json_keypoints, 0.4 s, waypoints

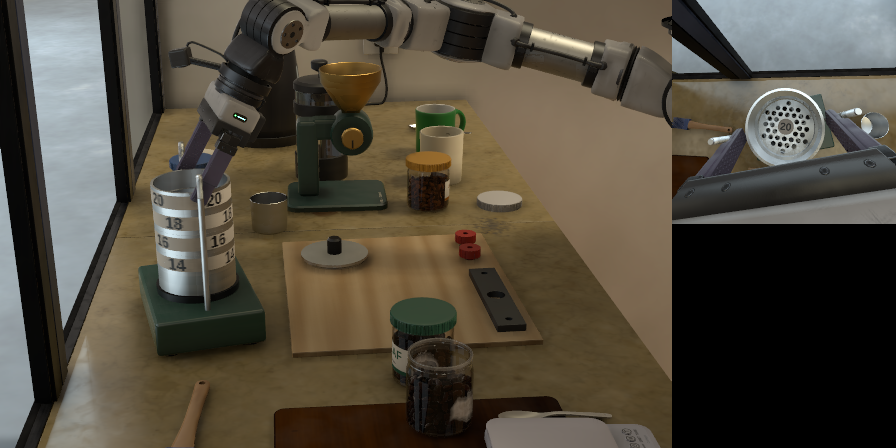R 921 267 201, 47 18 -87, 39 -92 2, 110. Base. Camera 575 1525 620, 12 -93 -35, -99 -12 -2
{"arm": {"points": [864.7, 245.2, 304.6, 895.1, 326.9, 199.6, 946.2, 207.4, 201.8]}, "base": [0.0, 0.0, 0.000]}

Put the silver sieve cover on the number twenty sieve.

{"arm": {"points": [820.2, 207.6, 331.7, 859.1, 270.5, 227.1, 892.3, 186.9, 227.8]}}
